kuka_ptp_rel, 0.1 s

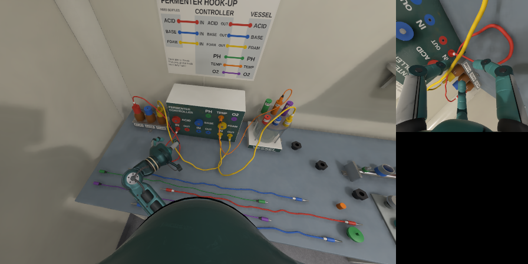R joints -46 4 113 -81 -91 -70, 499 137 99, 84 -9 -54, -17 89 -43, 51, tips 0 -34 153, 29 17 153, -29 17 153. Torso joints 657. Base. Camera 105 -1 695, 61 -1 -79, -1 -100 0

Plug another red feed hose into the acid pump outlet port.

PTP_REL {A1 -1.52, A2 -0.44, A3 1.97, A4 -0.84, A5 -1.50, A6 -1.36}
GRIP(51.4)
